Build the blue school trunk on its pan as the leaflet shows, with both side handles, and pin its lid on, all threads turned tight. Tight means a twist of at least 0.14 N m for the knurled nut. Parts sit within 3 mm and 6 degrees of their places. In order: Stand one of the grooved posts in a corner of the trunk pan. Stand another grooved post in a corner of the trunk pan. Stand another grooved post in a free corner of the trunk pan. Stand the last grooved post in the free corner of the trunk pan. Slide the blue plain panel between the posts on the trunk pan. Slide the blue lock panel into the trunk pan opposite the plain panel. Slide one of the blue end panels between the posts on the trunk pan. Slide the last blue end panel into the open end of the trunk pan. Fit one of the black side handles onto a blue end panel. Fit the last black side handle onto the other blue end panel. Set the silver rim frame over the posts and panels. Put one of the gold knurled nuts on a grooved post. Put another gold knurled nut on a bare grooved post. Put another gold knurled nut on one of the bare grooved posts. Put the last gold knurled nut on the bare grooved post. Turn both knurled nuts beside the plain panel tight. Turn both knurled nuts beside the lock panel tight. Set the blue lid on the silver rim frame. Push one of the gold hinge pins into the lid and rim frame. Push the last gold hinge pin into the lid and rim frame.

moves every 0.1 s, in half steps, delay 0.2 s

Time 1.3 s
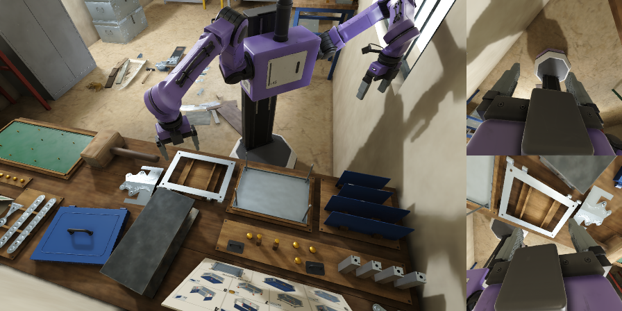C552 R452643368500600500408500461094e496574439 L630639434500600500408500461094e659585513

hold
R500496500 L500496500
R500490500e500490500 L500490500e500490500
R500478500e500478500 L500478500e500478500
R500464500e500462500 L500464500e500462500
R500450500e500452500 L500450500e500452500
R500438500e499444502 L500438500e498444501
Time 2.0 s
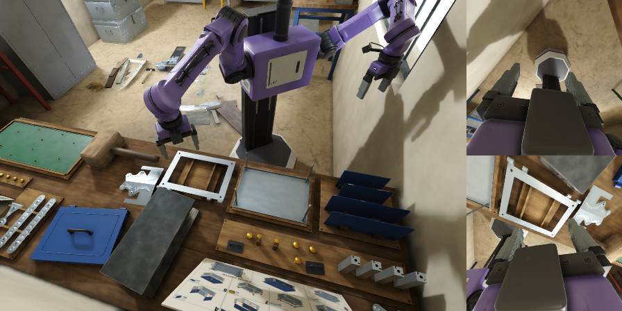C552 R452642368500600500408500461094e496573439 L630637434500600500408500461094e659584513

R500434500e499442502 L500434500e496440501
R500434500e499442502 L500434500e496440501
R501438502e501442502 L501438502e498442501
R500440500e500442500 L501440502e500442500
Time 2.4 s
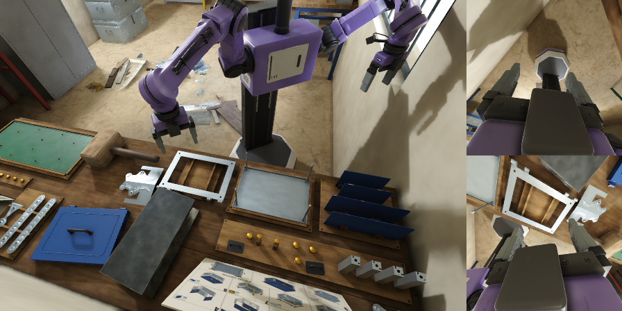C552 R452633368500600500408500461094e496565439 L630628434500600500408500461094e658576513

R500442500e500442500 L500442500e500442500
R500444500e500442500 L500446500e500442500
R500444500e500442500 L500444500e500442500
R500442500e500442500 L500444500e500442500
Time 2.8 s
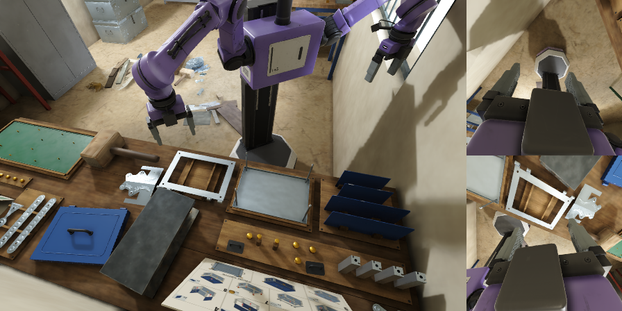C552 R452624368500600500408500461094e496555439 L630620434500600500408500461094e658566513

R500442500e500442500 L500440500e500442500
R500444500e500442500 L500444500e500444500
R501444502e500444500 L500444500e500444500
R501446502e500444500 L500446500e500444500
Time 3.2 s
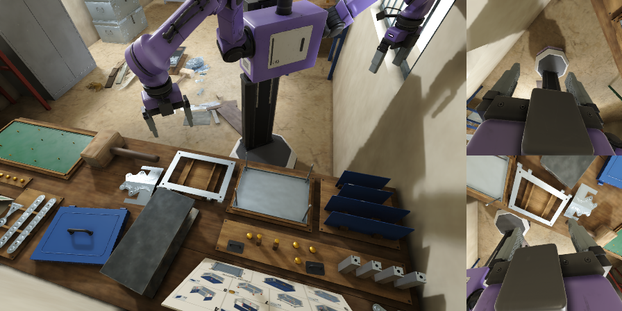C552 R452614368500600500408500461094e495546439 L630609434500600500408500461094e658557513

R500446500e502444499 L500446500e500444500
R500444500e502444499 L501444502e500444500
R500444500e500444500 L501444502e500444500
R500444500e500444500 L501444502e500446500
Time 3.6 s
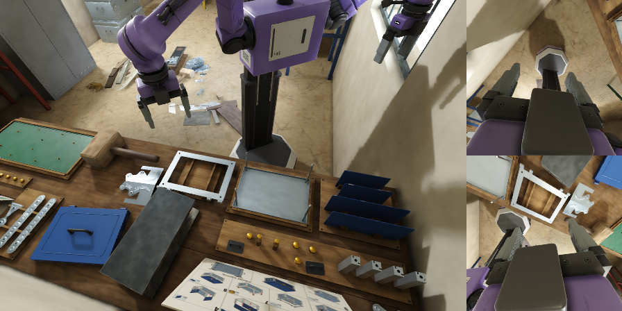C552 R452605368500600500408500461094e496537439 L630601434500600500408500461094e658548513

R500444500e500444500 L500444500e500444500
R500446500e500444500 L500446500e502446499
R500454500e501446498 L500454500e504448499
R500466500e501456498 L500468500e504460499
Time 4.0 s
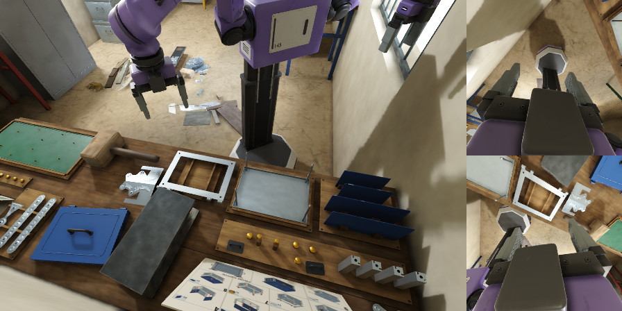C552 R452596368500600500408500461094e496528439 L630592434500600500408500461094e658539513

L500482500
hold
hold
hold
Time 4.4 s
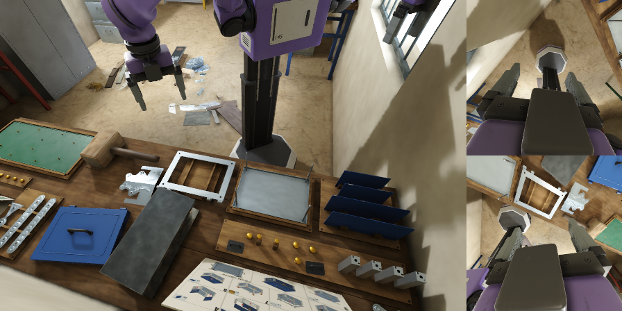C552 R452590368500600500408500461094e496521439 L630586434500600500408500461094e659532513

hold
B500500495
B500500485
B500500472
R496500501 L496498499 B500500460
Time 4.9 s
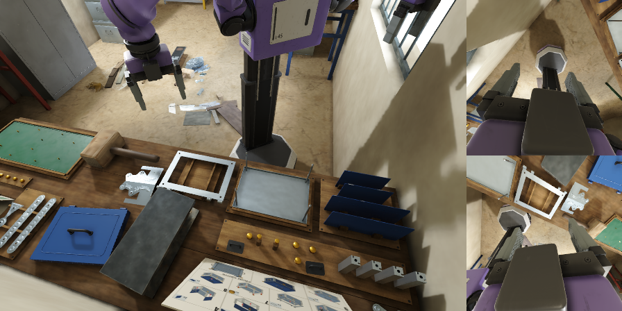C552 R452590369500600500408500462094e495521439 L629585433500600500408500462094e659532512

R494500502 B500500449
R494500502 B500500440
R495500504 L496498499 B500500432
B500500427
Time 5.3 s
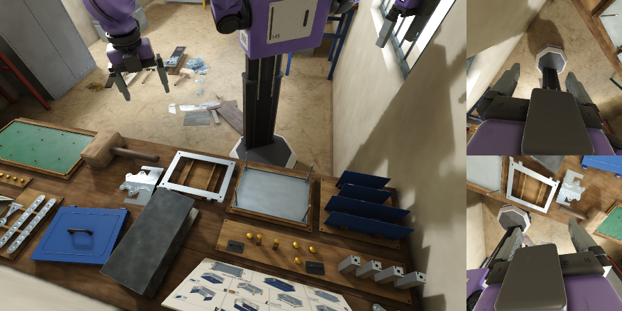C552 R439590377500600500405500470094e487521445 L622585426500600500405500470094e657532500

B500500422
B500500420
B500500419
B500500421
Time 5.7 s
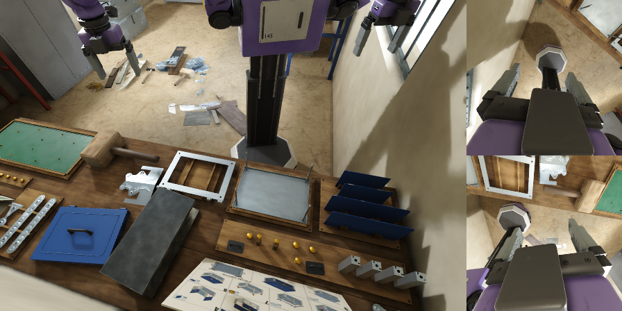C552 R413590401500600500401500490094e473521458 L601585412500600500401500489094e650532476

B500500424
B500500430
B500500437
B500500445
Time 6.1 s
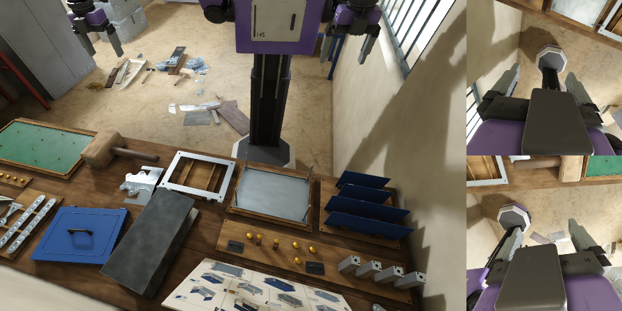C552 R386590439500600500401500516094e461521476 L571585401500600500401500516094e638532453

B500500455
R501498498 L504500499 B500500466
R503498497 B500500479
B500500491
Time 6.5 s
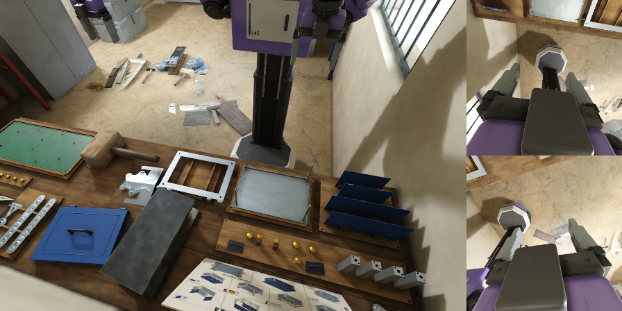C552 R375590466500600500405500532094e455521490 L551585398500600500405500532094e625532438

R505498494 L506500498 B506500501
B516500508
L501502496 B529500515
B541501522
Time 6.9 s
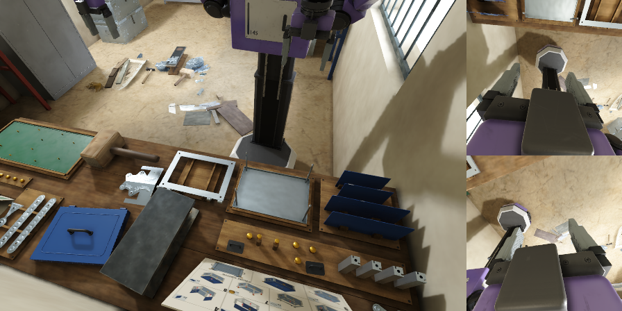C552 R373590473500600500406500535094e453521493 L547585398500600500406500535094e622532435

R496506487 L496506489 B552501527
L499504490 B560502530
B564502531
B566502533
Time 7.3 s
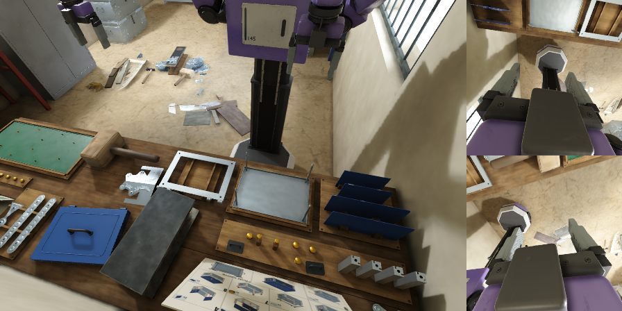C552 R371590447500600500405500530094e450521473 L549585383500600500405500530094e622532424

B565502531
B562502531
B556502528
B548501523
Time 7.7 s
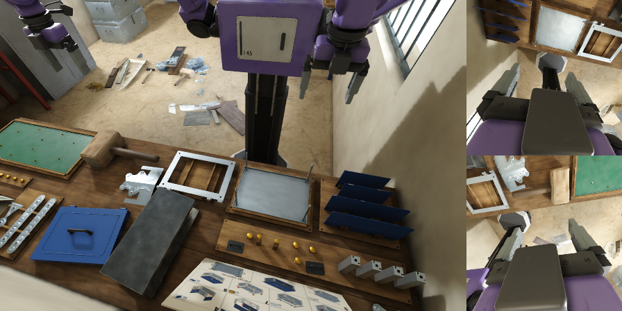C552 R370590405500600500402500521094e446521438 L554585358500600500402500521094e622532406

B538501517
R501496510 L500496508 B525500512
B512500506
hold
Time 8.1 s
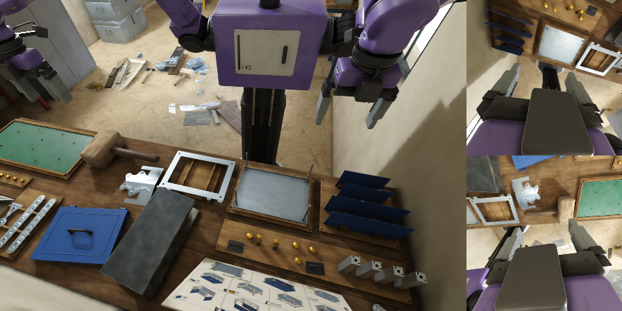C552 R372590375500600501401500514094e446521412 L558586340500600500401500514094e623532393

R499496511
hold
hold
hold
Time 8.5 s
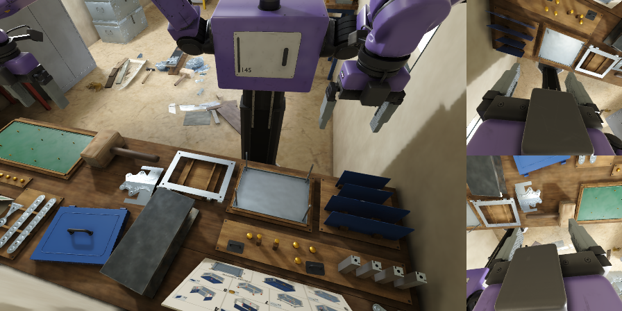C552 R373590369500600500401500513094e446521408 L559585337500600500401500513094e623532390

R501502498
R504514505503502497500
R512536511508504493500e485504500
R526572515519508488500e471508502
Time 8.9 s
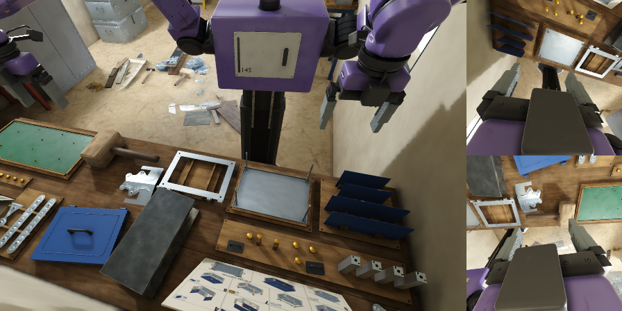C552 R373590368500600500401500513094e446521408 L559585336500600500401500513094e623532391

R543604518528510483500e456514505
R561632521536512481500e443520505
R580648522540510481500e431526508
R596650521541504485500e422532511
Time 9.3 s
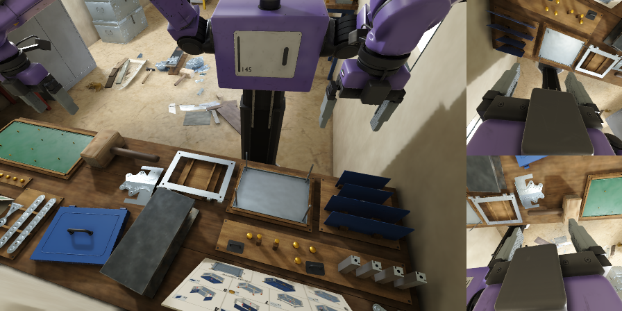C552 R376599371505600508401504516094e442522408 L559585337500600500401500513094e623532391

R610644512539498490500e417540515
R621630499530492497500e414546520
R625610478516486504500e413550524
R625586458501484510500e417552530
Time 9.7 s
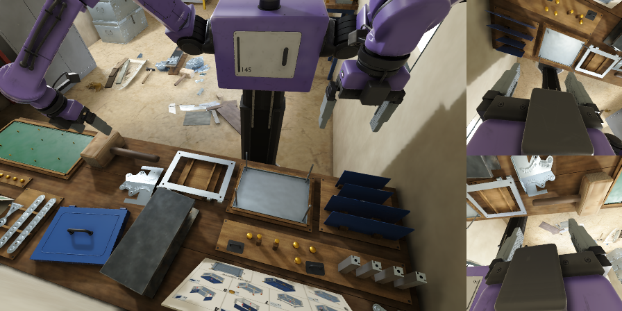C552 R388620374514595527403509522094e430527409 L559585337500600500401500513094e623532391

R619558438483484513500e421552535
R613532424469488516500e428554537
R603506412459492515500e434552537
R589486408454498512500e444548536
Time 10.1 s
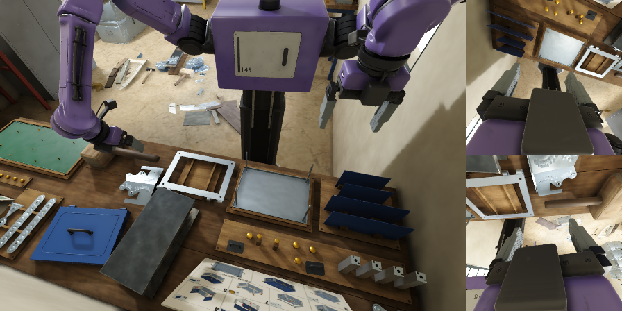C552 R410639369509592537401504514094e417535413 L559585337500600500401500513094e623532391

R574472413452502508500e454544533
R555466427457504505500e463536528
R539468444467504502500e473528523
R523478466479502500500e483518513
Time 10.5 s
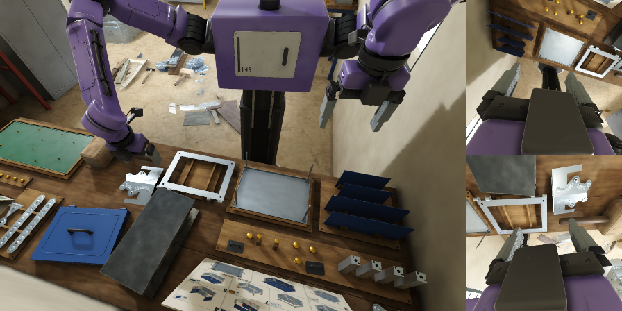C552 R425639356501599515401499511094e408542418 L559585337500600500401500513094e623532391

R511488482
hold
R501498498498500501500
R500500500
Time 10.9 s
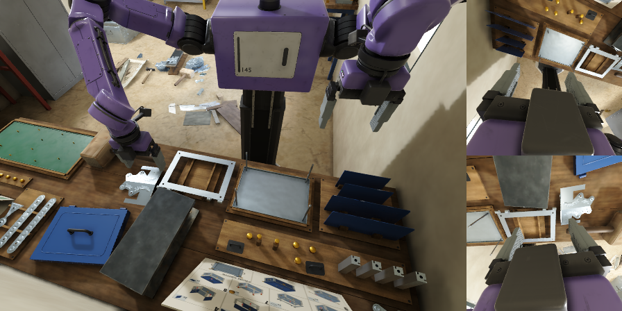C552 R430635349500600501401500513094e405546421 L559585337500600500401500513094e623532391

hold
L502502499500500500460
L514532477496502501460
L530574447492506502460
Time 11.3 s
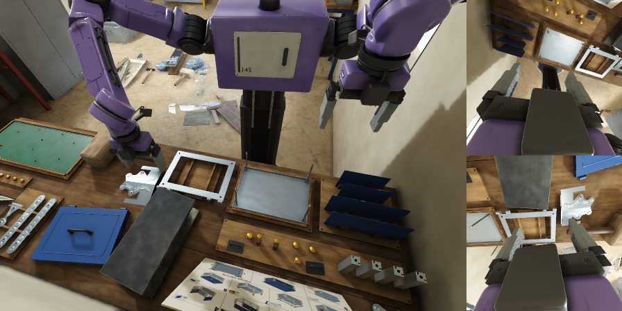C552 R430635348500600500401500513094e405546421 L559585337500600500401500513094e623532391

L546610423490508503483e531560463
L556628410490508503500e531570457
L559634405492506502500e526574454
L559634405492506502500e518572457
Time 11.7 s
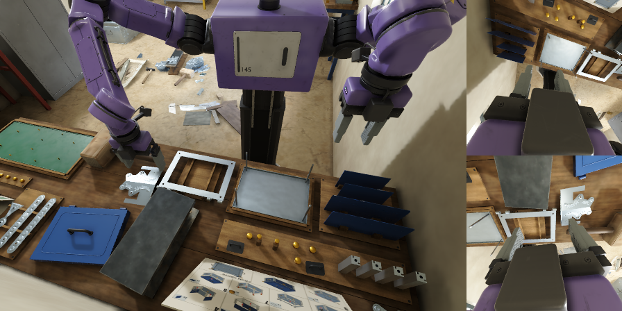C552 R430635349500600500401500513094e405546421 L562594331499600497401500515047e626536388

L557636407492504500500e510570457
L557634407492504500500e504570459
L557636407492504500500
L559636405492506500500
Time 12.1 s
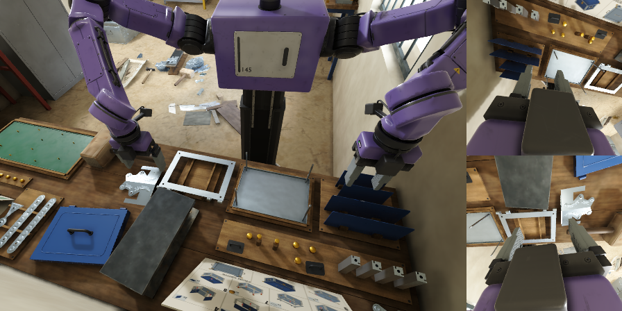C552 R430635348500600500401500513094e405546421 L572615316498600494402499518047e629547380

L559636405490506501500
L559636405490506501500e481580458
L559634405488506502500
L557632407486508502500
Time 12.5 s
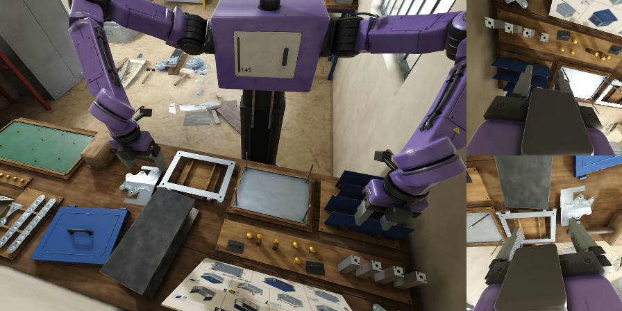C552 R430635348500600500401500513094e405546421 L581636301497600491402499521047e627558373

L545602430
L527560458
L511524482
hold
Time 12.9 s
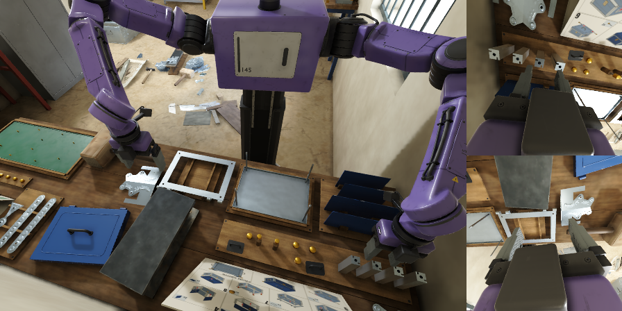C552 R430635348500600500401500513094e405546421 L589657287496599486403500525047e622571366

hold
hold
L500520500498502501500
L500538500
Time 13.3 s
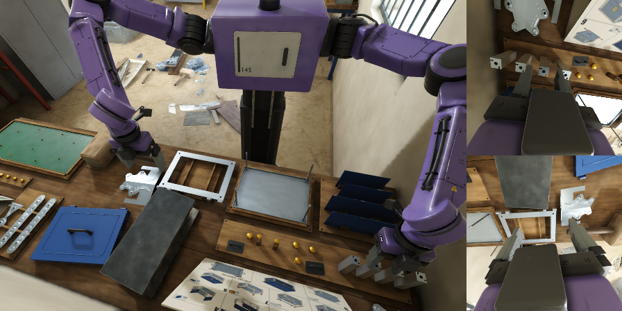C552 R430635348500600500401500513094e405546421 L591660285496599484403500525047e622573366

L500554500
L500556500
L500546500
L501532502500500500460
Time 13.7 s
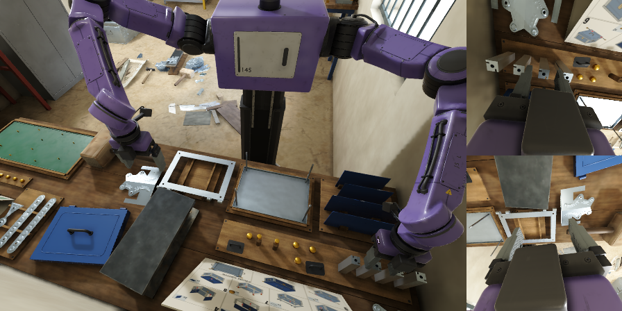C552 R430635348500600500401500513094e405546421 L591664285495599483403500526047e621575365

L500516500500500500460
L501506502500500500470
hold
L500500500
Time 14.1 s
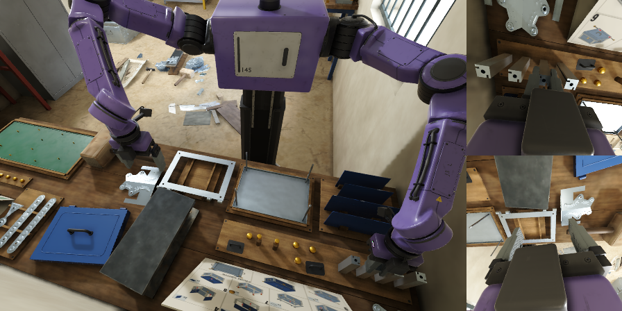C552 R430635348500600500401500513094e405546421 L591670284495598483403500526021e619578364

L500478500e510496505
L500450500
L500424500
L499408502
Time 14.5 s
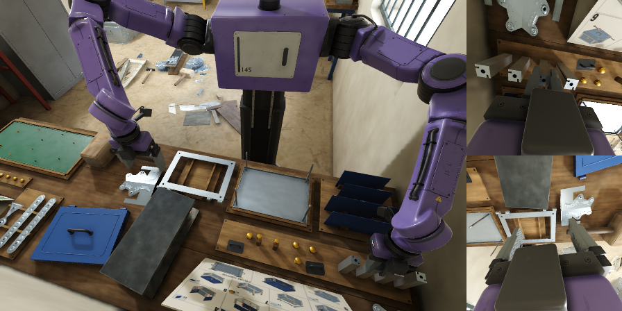C552 R430635348500600500401500513094e405546421 L591670284495598483403500526021e620578364

L494384506
L484362509
L467348521e516430524
L447348533e510430526
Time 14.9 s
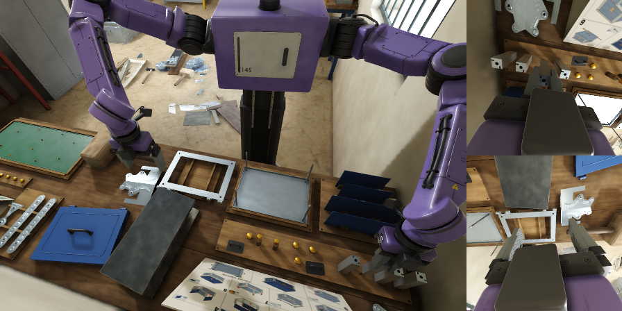C552 R430635348500600500401500513094e405546421 L591656285495598483403500526021e623572366

L423362549e501432523
L402378561e491434519
L382404574e479436515
R500500500 L370426582e469440509
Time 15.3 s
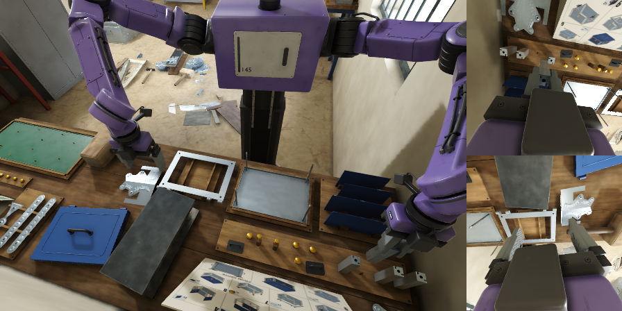C552 R430635348500600500401500513094e405546421 L584633289495598483403500526021e625560370

L361450586e459446502
L356466590e449450497
L355482593e437456492
L353496593e428460489
